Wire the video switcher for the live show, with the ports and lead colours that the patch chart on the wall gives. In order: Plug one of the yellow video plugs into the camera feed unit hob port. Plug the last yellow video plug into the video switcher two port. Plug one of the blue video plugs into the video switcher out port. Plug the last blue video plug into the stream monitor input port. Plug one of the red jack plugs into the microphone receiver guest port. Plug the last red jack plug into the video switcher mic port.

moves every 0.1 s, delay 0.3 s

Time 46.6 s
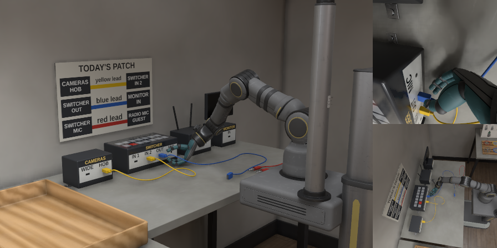C511 R482612686401504489506599487022t512522604i520557605m506556605e548535634

R549473470476506478500
R548475466475505476500
R548479465476504473500
R548483464477501471500
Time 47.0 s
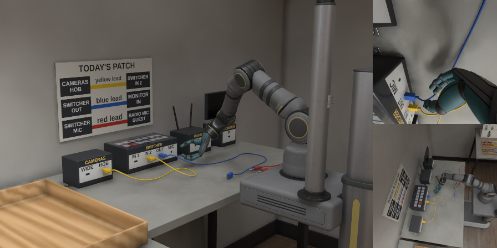C511 R499605682402517492519594470023t512521604i520557605m506557605e552523628

R548486465479499469500
R549490467480496468500
R548493470481493467500
R546496474481490466500e487508497
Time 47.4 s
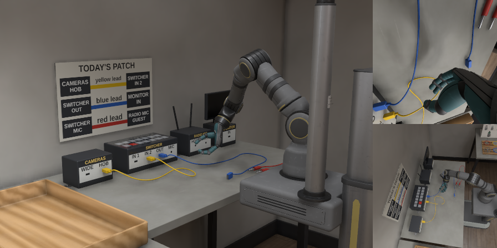C511 R512600672408538489538578450023t512521604i520557605m506557605e554517623

R542500477482488465500
R539505479482486465500
R532514481484486467500
R523524482486487472500
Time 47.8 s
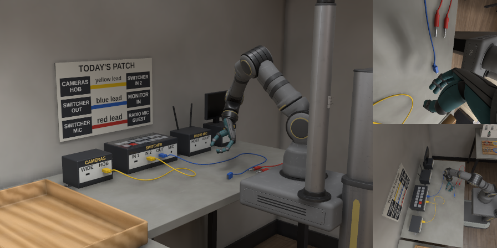C511 R527598661426562474562549439023t512521604i520557605m506557605e554515620

R513531485489490479500
R506533488
R501527492
R500517496
